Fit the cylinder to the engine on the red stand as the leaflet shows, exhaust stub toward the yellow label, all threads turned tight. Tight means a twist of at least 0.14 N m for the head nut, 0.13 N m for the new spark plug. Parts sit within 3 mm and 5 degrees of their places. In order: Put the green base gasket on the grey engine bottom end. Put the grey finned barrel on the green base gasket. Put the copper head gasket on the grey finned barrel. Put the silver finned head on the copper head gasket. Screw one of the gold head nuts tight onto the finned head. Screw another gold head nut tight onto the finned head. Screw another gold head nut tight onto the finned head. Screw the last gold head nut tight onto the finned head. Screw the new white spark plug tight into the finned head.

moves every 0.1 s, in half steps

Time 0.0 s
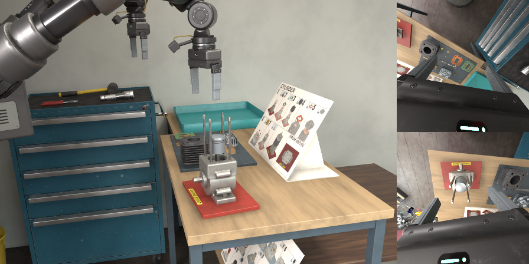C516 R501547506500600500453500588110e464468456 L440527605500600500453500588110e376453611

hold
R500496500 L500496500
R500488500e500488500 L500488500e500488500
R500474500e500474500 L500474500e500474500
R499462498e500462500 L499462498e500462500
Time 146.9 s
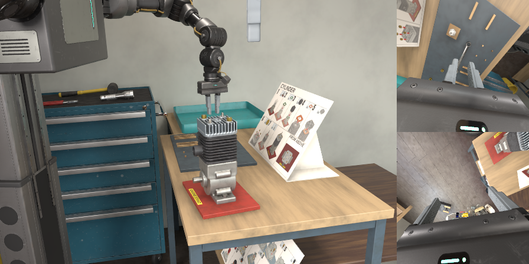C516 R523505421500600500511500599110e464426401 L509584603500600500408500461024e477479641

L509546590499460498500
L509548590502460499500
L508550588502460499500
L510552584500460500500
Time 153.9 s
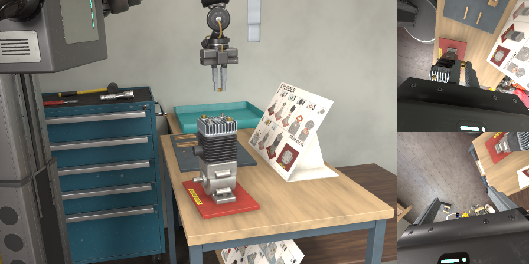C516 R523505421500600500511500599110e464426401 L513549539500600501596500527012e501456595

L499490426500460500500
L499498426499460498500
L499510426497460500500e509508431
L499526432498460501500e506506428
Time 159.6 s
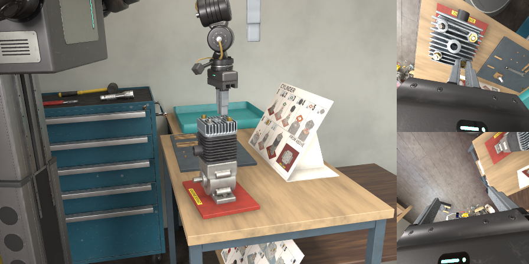C516 R522505421500600500511500599110e464426401 L514562515500600501463499593012e502454562

hold
hold
L500500500500492500500
L500500503500454500500
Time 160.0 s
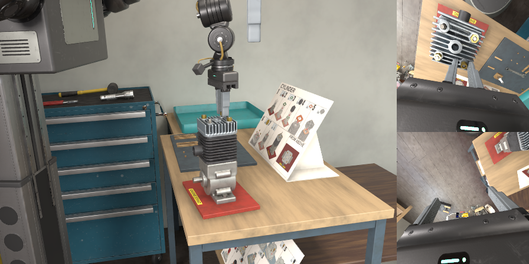C516 R523505421500600500512500599110e464426401 L514563514500600500461500592023e502454562

L500500503500414500500
L500500503500392500500
L500500500500388500500
L500500500502388499500
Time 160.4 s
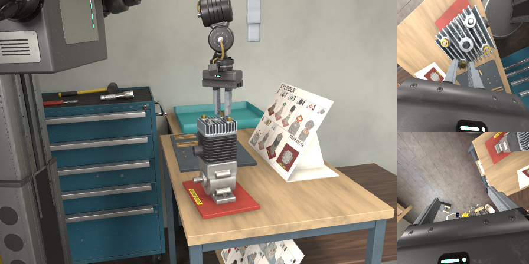C516 R522505421500600500511500599110e464426401 L514563515499600500416500555023e503459565

L500500500502388499500
L500500500500388500500
L500500500500388500500e504520510
L498500501500386500500
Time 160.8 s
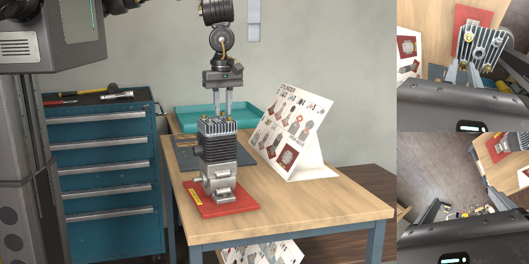C516 R523505421500600500511500599110e464426401 L514563515500600500403500477023e504464568

L498500501500388500500
L500500500500388500500
L502500499502388499500
L499500498502388499500e500502497
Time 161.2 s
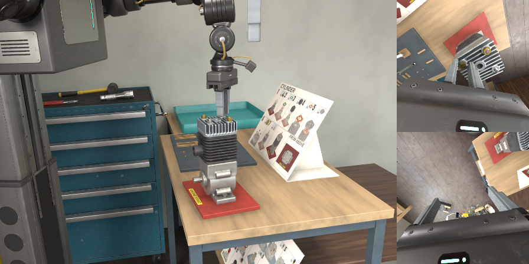C516 R523505421500600500511500599110e464426401 L514563515500600500449500414023e505469570

L499500498500388500500
L500500500500390500500e500500500
L498500501500388500500e500496500
L498500501500386500500
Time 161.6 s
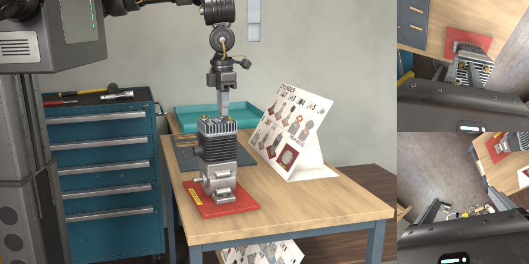C516 R523505421500600500511500599110e464426401 L514563515500600500536500407023e505469569

L500500500500388500500e500498500
L500500500500388500500e499496496
L500498500502390499500e499490496
L498500501500388500500e500498503
